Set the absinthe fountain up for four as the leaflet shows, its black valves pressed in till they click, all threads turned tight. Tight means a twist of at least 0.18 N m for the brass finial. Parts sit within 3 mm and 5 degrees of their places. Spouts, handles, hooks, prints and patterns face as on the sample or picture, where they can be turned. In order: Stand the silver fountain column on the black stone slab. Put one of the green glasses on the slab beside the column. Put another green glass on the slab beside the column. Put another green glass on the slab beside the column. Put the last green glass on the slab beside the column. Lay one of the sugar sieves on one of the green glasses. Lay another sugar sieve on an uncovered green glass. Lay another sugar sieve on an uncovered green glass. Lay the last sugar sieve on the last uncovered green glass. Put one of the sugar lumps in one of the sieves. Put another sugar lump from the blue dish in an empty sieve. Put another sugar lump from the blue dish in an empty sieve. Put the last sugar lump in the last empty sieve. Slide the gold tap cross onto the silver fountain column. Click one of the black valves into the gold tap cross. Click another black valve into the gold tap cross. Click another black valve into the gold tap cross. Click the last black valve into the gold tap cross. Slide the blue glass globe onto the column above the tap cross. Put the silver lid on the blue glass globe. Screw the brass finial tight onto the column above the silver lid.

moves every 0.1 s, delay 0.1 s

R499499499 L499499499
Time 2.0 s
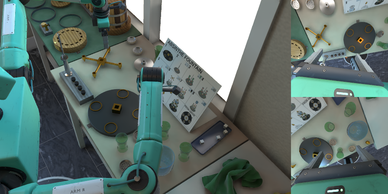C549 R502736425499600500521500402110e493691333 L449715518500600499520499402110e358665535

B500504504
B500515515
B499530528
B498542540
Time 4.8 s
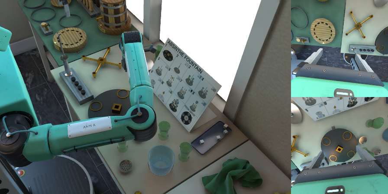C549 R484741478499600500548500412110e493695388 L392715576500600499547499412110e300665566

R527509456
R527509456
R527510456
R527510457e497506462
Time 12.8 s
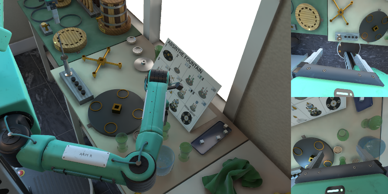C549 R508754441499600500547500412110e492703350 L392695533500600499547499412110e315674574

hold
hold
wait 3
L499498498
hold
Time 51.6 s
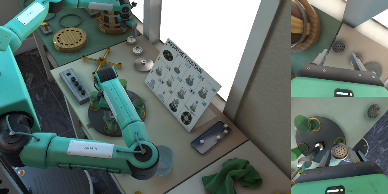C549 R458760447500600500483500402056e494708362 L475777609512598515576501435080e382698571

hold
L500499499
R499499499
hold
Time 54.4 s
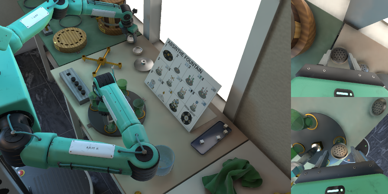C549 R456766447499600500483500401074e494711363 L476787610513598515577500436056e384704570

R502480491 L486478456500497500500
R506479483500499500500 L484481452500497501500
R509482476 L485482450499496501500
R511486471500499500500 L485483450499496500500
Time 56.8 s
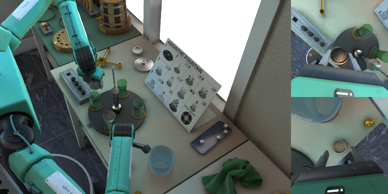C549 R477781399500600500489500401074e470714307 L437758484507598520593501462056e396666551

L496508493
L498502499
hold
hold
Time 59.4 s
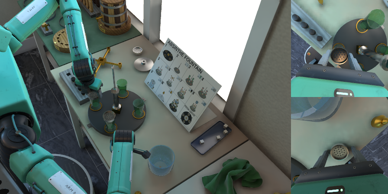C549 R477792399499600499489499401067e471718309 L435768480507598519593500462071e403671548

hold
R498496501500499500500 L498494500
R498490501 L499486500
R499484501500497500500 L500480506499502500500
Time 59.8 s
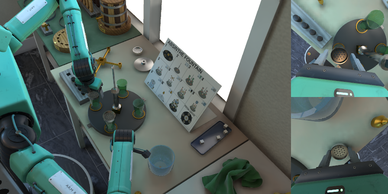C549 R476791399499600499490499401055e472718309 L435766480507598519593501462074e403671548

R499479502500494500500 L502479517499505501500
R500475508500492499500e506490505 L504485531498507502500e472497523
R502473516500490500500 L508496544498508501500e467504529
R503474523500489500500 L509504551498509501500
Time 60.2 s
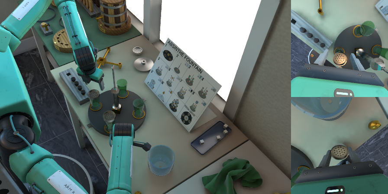C549 R477782401500600500500500400055e472715309 L437759489507598517589501455074e394668554

R504477527500489500500 L509507552498509502500
R504478529500488500500 L509507551498509502500
R504479529500488500500 L510507550499509501500e471512520
R504481530500489500500 L512508549499509501500
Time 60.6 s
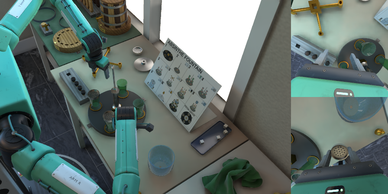C549 R479772413499600500517500402055e480712319 L442762512506599512582502443074e378674567

R505482530500489500500 L514508549499509502500
R505483531500489500500 L516508549498509502500
R505485532500489500500 L518507548498509501500
R505487532501489500500 L520507546499509501500e498511504
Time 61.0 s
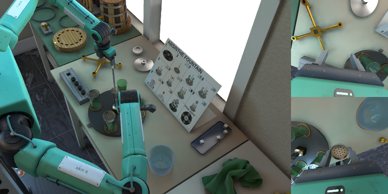C549 R481765427499600500534500406055e487710333 L448766534505600508573502432074e369680573

R505489532501489500500 L523507545499509501500e506509500
R506491533500489499500 L525507543499509501500e510512499
R506492534500488499500 L527507543499509501500e515514497
R506494534500488500500 L529506542498509501500e522513494
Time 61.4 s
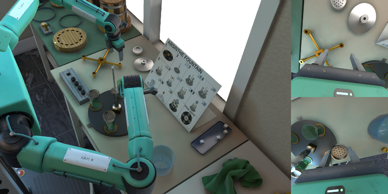C549 R484761442499600500550500413055e492709348 L459770554503600505563502423074e369685574

R506497534500489500500 L531505540498509501500
R506499533501489500500 L532506538499510501500
R505499532501489500500 L531508538499510501500
R505500530500492500500 L531508537499508501500
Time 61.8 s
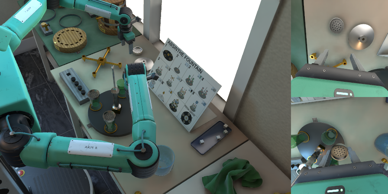C549 R487760457499600500564501423055e494708363 L473773572501600501551501414074e379692571

R504501526500495499500e501498528 L529509535500505501500
R503503519 L523511527500503500500
R502504511 L514513515
R501504505501500500500 L506510506e517512488
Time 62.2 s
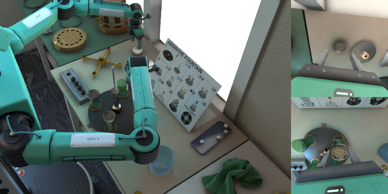C549 R488761467499600499569500428055e495708375 L484778585499600499545500411074e394702564

L502504501e510504492
L500499499
R499499499 L499498498501500500500
L499499498
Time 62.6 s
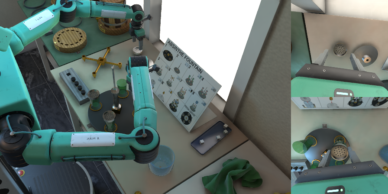C549 R489762469499600500569501428055e495708376 L485781587500600500545500411074e397704562

hold
R499499499
R499499498 L500498497
hold
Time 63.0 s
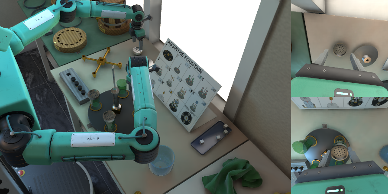C549 R489762469499600500569501428055e495708376 L486781587500600500545501411074e397704561

hold
hold
R499504499 L499506498500500500506
R499509499 L499513498
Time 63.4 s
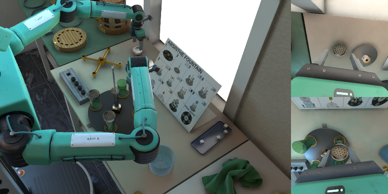C549 R489762469499600500569501428055e495708376 L486781587500600500545500411075e397704561

R500510499 L499518498
R500509500 L498519499
R499508500 L498516499
R499507499 L498511499
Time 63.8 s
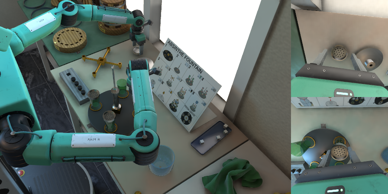C549 R489767469499600500569501428055e495711376 L486788586499600500545500411080e398708561

L499504499
hold
R499499499
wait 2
L499499499
R499499499500499500519 L499499499500500500472
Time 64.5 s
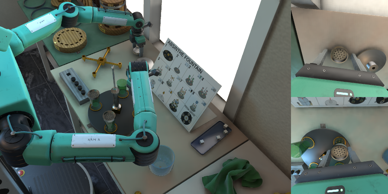C549 R489769469499600500569501428055e495712376 L486791586500600500545500411080e399710560

hold
R499499499500500500500
hold
R499497499 L499493498
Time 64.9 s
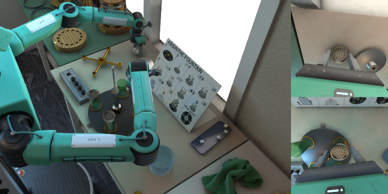C549 R489769469499600500570501428074e495712376 L486792586500600500545500411056e399711560

R499493499 L498484497
R499487499 L496475489500501500500
R499484499500501500500 L494471474500502500500e489477507
R500481496500503500500 L492471462500502500500e488472507
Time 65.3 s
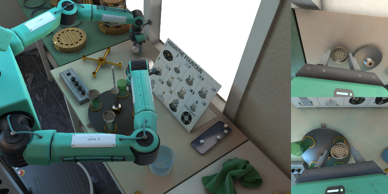C549 R489766469499600500570501428074e495710376 L485786584500600500545500410056e396707562

R501480490500504500500 L490472456500502500500
R503482482500505500500 L489474452500502500500
R504485474500506500500 L490476451500502500500
R505488469500506500500 L490477450499503500500
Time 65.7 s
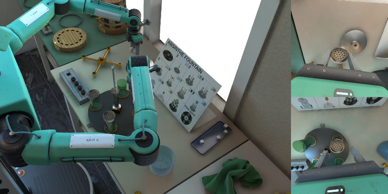C549 R489758465499600500565501424074e495707372 L481774567500600501542501409056e390694566

R506490468500507500500 L489479450e500483497
R505491468500507500500 L489481450500502501500
R505492468500506500500 L489482449500502501500
R505493468500506500500 L489484449499502500500
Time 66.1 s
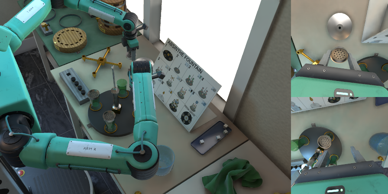C549 R492754451499600500557501418074e494705358 L477766545500600501539501408056e388686565

R505494469499506500500 L489487449499503500500e508488491
R504497473499506500500 L488489448
R503501478500504500500 L488490448500502500500
R502505485500502500500 L489492450500502500500
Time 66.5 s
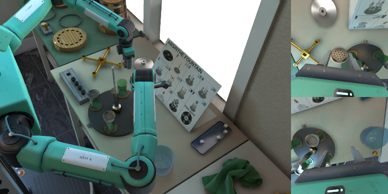C549 R495751439499600500550500414074e491705346 L473760525500600501536501407056e390680562

R501507493 L489495452500502500500e516492485
R500506498 L491501462e515494486
R498503500 L494508477
L496509490
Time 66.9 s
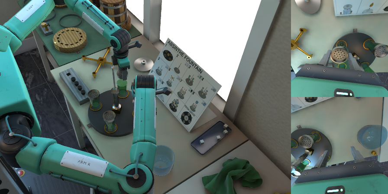C549 R496754434499600500548500412074e490706342 L469758504500600502533501406056e396676556

L498505497
hold
hold
hold
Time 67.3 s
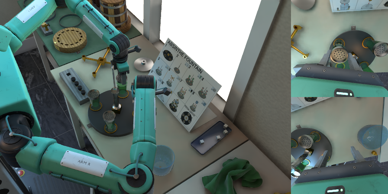C549 R496755434499600500548500412074e490706342 L468761499500600501533501406056e398678556

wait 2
R499499501 L498499502
hold
R498499501
hold
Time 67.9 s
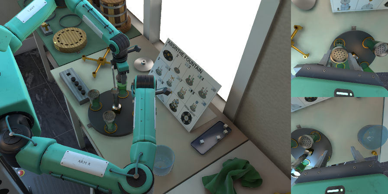C549 R496755434499600500548500412074e490706342 L468761500500600501533501406056e397678556

hold
L499504500
L499509501
L499511501
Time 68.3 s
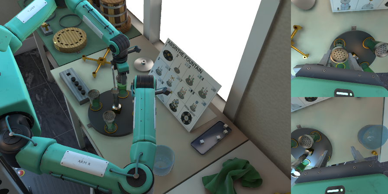C549 R496755434499600500548500412074e490706342 L468763500500600501533501406056e397678556

L498510500
L498508500
L499506500
L499504500
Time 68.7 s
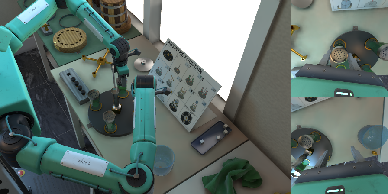C549 R496755434499600500548500412074e490706342 L467767500500600501533501406056e398681556

hold
hold
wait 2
L499500500500500500518
hold
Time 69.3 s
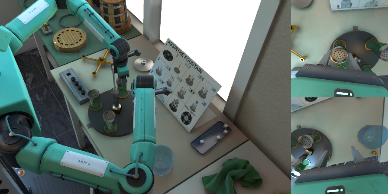C549 R496755434499600500548500412074e490706342 L467768500500600501533501406056e399681556

hold
hold
L499494500
L499486500
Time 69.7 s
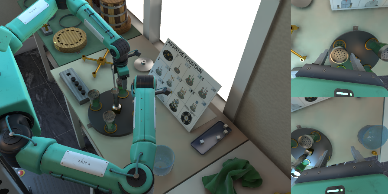C549 R496755434499600500548500412074e490706342 L467768500500600501533501406074e399682556

L496479504
L492476511500499500500e487487506
L486478522500498500500
L478484533500498500500
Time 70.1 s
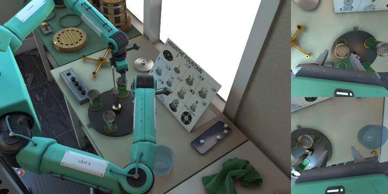C549 R496755434499600500548500412074e490706342 L465759503500600501534501406074e395677558

L474489540500498500500
L473492543500498500500e461499523
L473493543500498500500e461500520
L472493542500497501500e461503519
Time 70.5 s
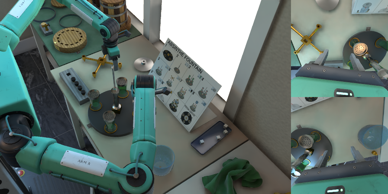C549 R496755434499600500548500412074e490706342 L455755521500600501537501407074e379676567

L472494542500497501500e461505517
L473495542500498500500e461506515
L473495542500498500500e461507513
L473495542501498500500e462508511
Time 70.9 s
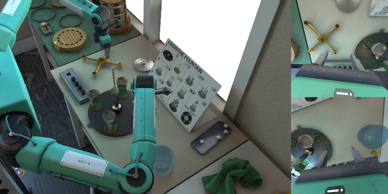C549 R496755434499600500548500412074e490706342 L443752540500600500541500409074e360678575

L473495542501498500500e462509509
L473495542500497501500e464509507
L474497541e468510505
L476499538501498500500e470511504
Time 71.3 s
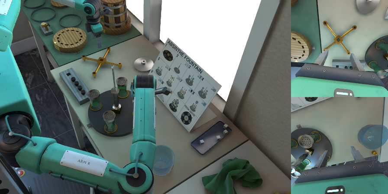C549 R495755434499600500548500412074e490706342 L432751556500600501544501410074e342681579

L481503530e479509502
L488508518
R500499499 L494508508
L498504502
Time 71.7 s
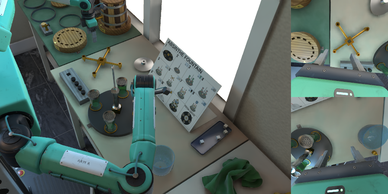C549 R495755435499600500548500412074e490706342 L424752570500600501545501411074e331686580

hold
hold
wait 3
L500498498
hold
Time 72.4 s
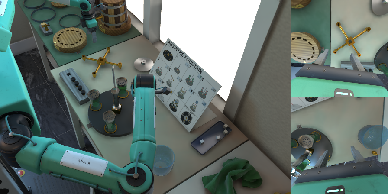C549 R496754435499600500548500412074e490706342 L424754570500600501545501411074e331686580

L499499498
hold
hold
hold
B503493504
